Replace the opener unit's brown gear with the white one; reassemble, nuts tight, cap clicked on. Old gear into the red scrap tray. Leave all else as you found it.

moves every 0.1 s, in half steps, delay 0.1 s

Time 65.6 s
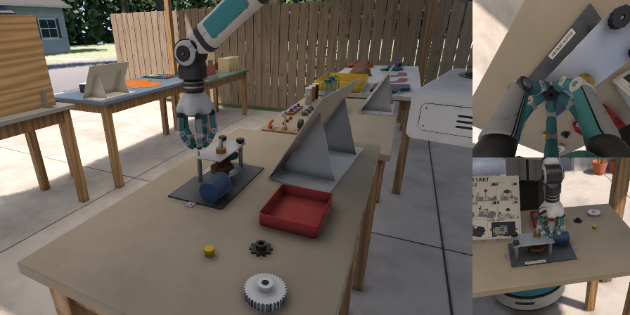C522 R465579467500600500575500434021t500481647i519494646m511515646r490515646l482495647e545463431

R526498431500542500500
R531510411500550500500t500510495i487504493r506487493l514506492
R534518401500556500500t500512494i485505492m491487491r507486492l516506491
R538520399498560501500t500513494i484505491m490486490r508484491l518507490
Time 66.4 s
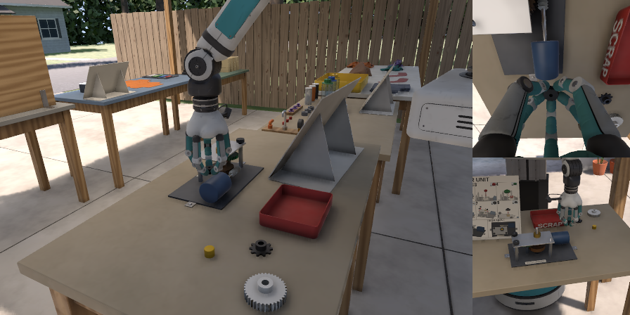C522 R478586428500600501503501400021t500481647i518494646m510515646r489515646l482494647e548450413

R533544410498558501500
R528556428498552501500
R521566449500546500500
R512568472500534500500
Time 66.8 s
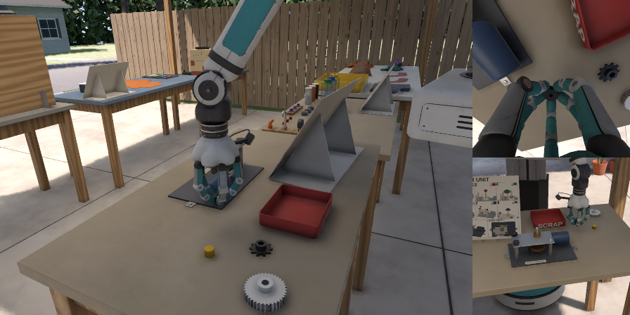C522 R483598412500600501464501407021t500481647i518494646m510515646r489515646l482494647e544453406

R505558489498520501500
R503542498498510501500
R503528501t500509496i489503495m494490494r506489494l513506493
R503514501t500504498i495501497m497495497r503495497l506503497
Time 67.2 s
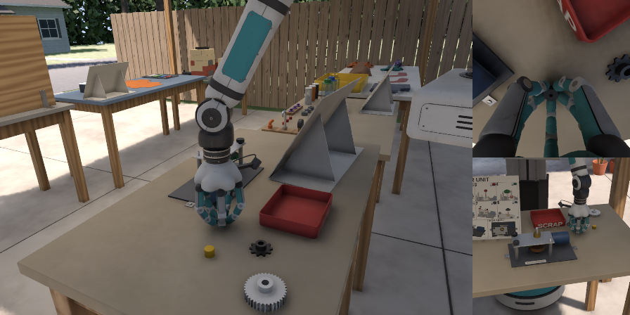C522 R483608410500600500455500411021t500481647i518494646m511515646r489515646l482495647e540460406

R503504501t500500499i499500500m499500500r500499500l501500500
Rt500499500i500500499m500501500r499500500l499500500
Rr499500500
Rt500499500i501500500r499500500
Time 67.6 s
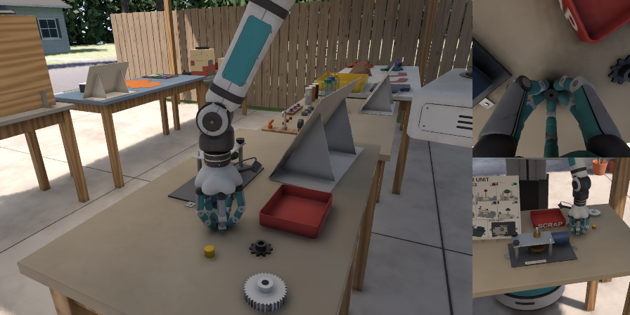C522 R483609410500600500455500410024t500479647i520494646m511516647r488516647l481494647e540461406

Ri501500500m501501500r499501500l499500500
Rt500495499i505498500m503504499r497505499l494498499
Rt500495500i506498500m504505500r496505499l494498499
Ri504498500m503503500r497504500
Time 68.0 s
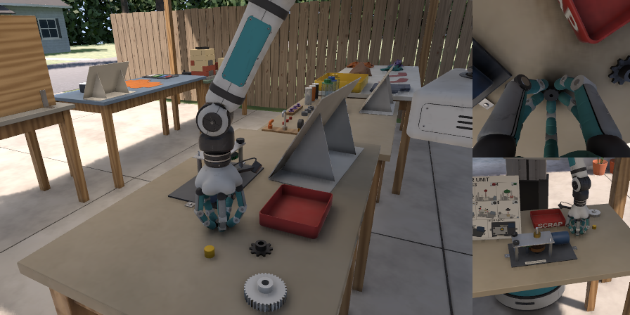C522 R483609410500600500455500410032t500476646i523493646m513519646r486519646l477493646e540461406

Rt500499500i501500500r499501500l499499500
hold
hold
R503482501500510500500t500499500m500501500r500501500
R503464501500522500500
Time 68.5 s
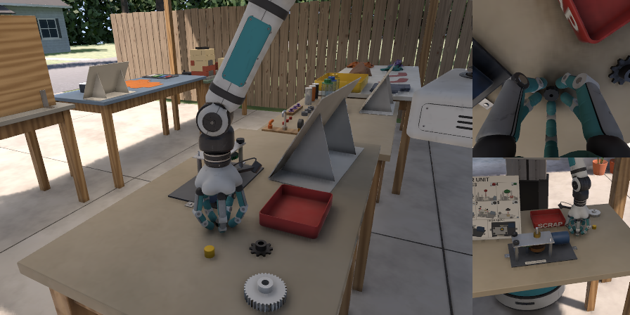C522 R483608411500600500453500412035t500475646i524492646m515520646r485521646l476492646e540460406

R502438503500530500500
R502418511500534500500
R500406532500538500500l499500500
R501408555500542500500
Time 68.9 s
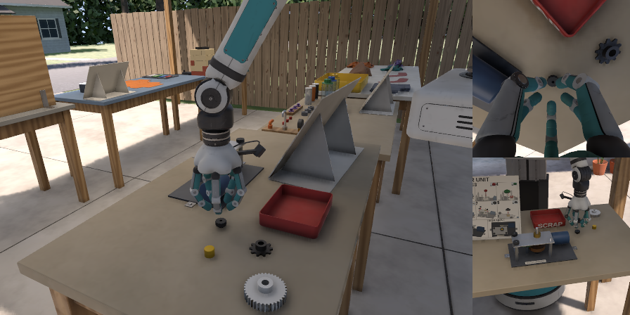C522 R483592413500600500433500426036t500474646i524492646m515521646r485522646l476492646e547449407

R500424578500544500500
R498444593500546500500
R498462603499548498500
R497472609500550500500
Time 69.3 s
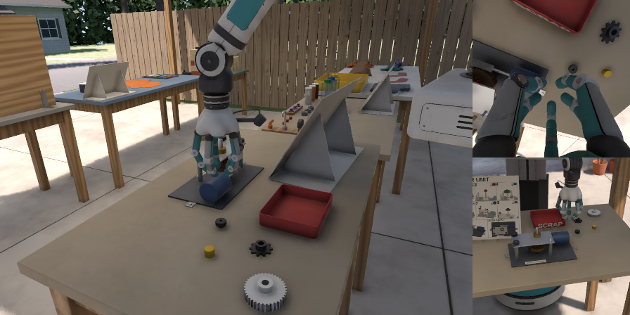C522 R483580432500600500412500453036t500474646i524492646m515521646r485522646l475492646e552444415

R499478612502552499500
R499476612502554499500
R500476609500554500500
R500476609501554502500
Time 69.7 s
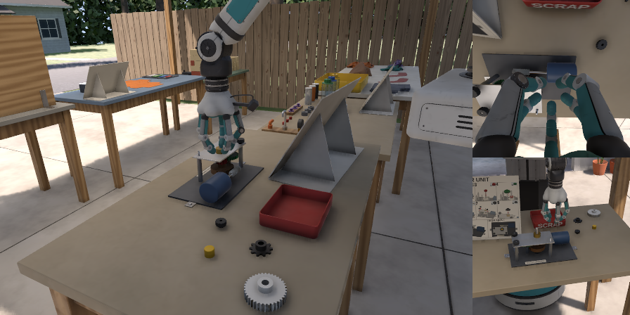C522 R482575456500600500400500490036t500474646i524492646m515521646r485522646l475492646e554446426

R498478610501554502500
R498478610500554500500
R498478610500552500500
R498480610502550499500
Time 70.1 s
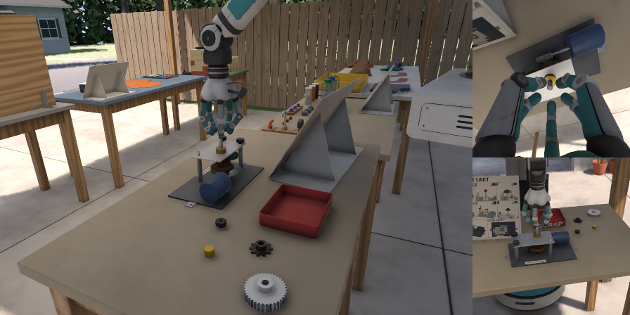C522 R481571480500600499405500530036t500474646i524492646m515521646r485522646l475492646e555452436

R499494605503550501500
R499512595501548502500
R501534569500544500500
R502552545500542500500
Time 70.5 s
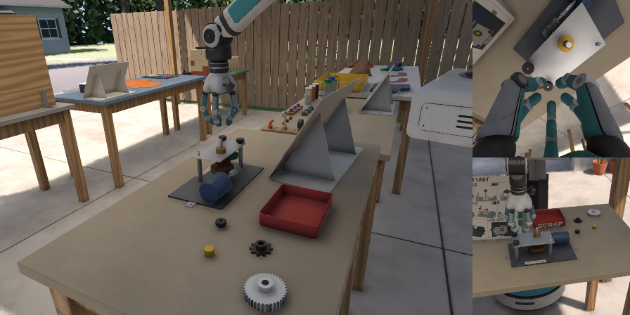C522 R481573499500600499421501561036t500474646i524492646m515521646r485522646l475492646e554463446

R502558521501540502500
R502552506501536502500t500501500m500499500r500499500l501500500
R503538501503532501500t500505500i496501500m498496500r502496500l504501500
R503524501503526501500
